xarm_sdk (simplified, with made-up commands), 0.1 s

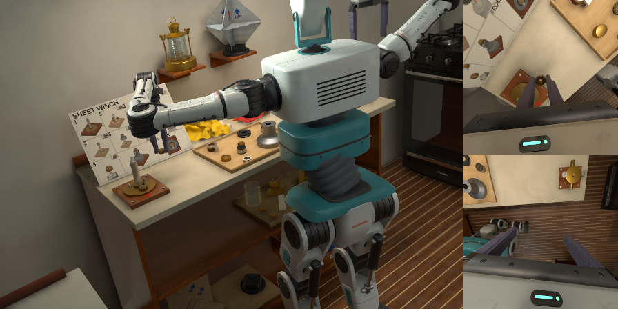R 311 -402 1217, 0 0 -100, 0 -100 0, 128. L 405 457 974, 0 0 -100, -50 -87 0, 28. Base. Camera -1112 752 1648, 84 -31 -44, -40 -90 -13
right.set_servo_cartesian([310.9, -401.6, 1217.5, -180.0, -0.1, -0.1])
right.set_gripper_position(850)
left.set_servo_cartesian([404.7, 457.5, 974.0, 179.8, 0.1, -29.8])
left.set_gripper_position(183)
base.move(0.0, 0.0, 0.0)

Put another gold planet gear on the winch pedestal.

right.set_servo_cartesian([310.8, -401.6, 1217.5, -180.0, -0.1, -0.1])
left.set_servo_cartesian([394.6, 498.3, 976.5, 179.8, 0.1, -39.2])
left.set_gripper_position(1)
